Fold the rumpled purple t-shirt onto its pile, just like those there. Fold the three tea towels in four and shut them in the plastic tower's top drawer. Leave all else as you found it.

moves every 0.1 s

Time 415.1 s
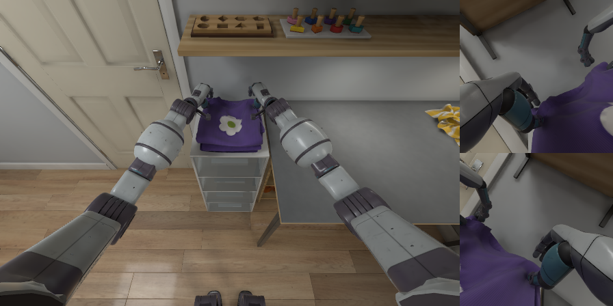C554 R532649451485580559480439577037t521528654i530586654m506586654e596625296 L473648451515580559481560423024t522462653i530417654m506418654e416630293 E500554

R502496498501500500500t498495500i500502500m500502500 L499493499501500500500t500502500
R504483495502500501500t498494500 L497480495502500500500t500505500i500498500m500497500
R507475490503500501500 L494473490503500499500t500509500i500496500m500494500
R508474484t500499500 L491475484t500509500i500495500m500494500
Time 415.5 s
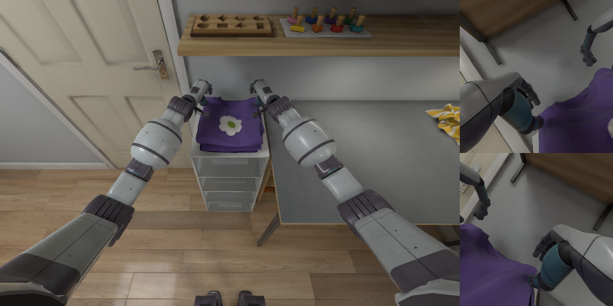C554 R534642449484578561481437576044t519524653i530588654m506588654e599625294 L472641449515578561481563424031t521466653i530415654m506415654e414630291 E500554

R510481478502500500500t502503500 L488482479501500500500
R512484476t502504500 L487484476501500500500
R512488474e524500480 L487488474
R513489473e525500479 L487490473
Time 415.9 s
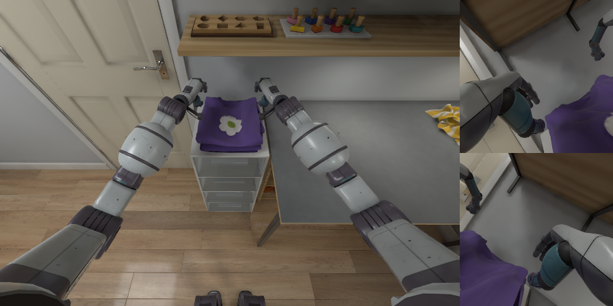C554 R539635439485577562481436575041t521527653i530588654m506588654e607626287 L467634439516577562481564425040t521472653i530412654m506412654e407632283 E500554

R512492470501499500500e523501477 L487491471501501500500
R510496467500498500500 L489494468501502500500
R510495466500498500500 L489496466500502500500
R509497464500498501500 L490499465499502499500
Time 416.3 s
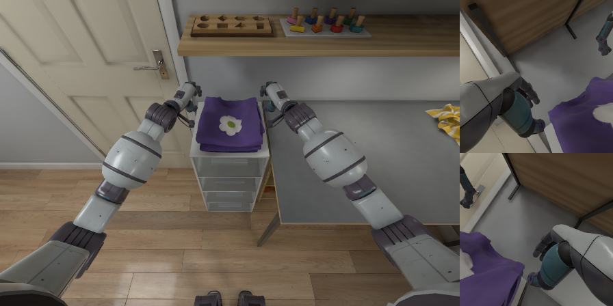C554 R544631426484576562480435574040t521527653i530588654m506588654e617627276 L462630425516576563480565426040t521472653i530412654m506412654e397633272 E500554

R508501463500497501500 L491500464499503499500
R509501464500497500500 L491500463500503500500
R509500464499497500500 L490500463500502500500
R508500463499498500500 L491501463500502500500
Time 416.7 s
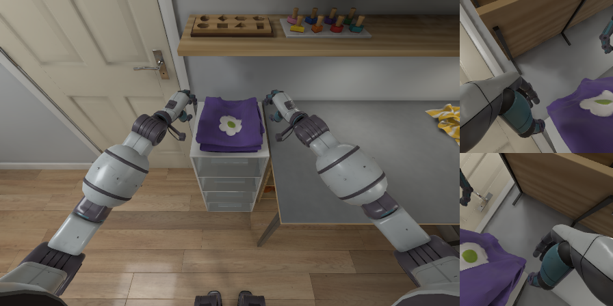C554 R547631410481576562477435573040t521527653i530588654m506588654e627626263 L458630410519576562478565427040t521472653i530412654m506412654e388633259 E500554

R509499463500498500500 L491499464500503500500
R508500463500497500500 L490499464
R509499464 L490499464499502500500
R509500463499498500500 L491501463499503500500
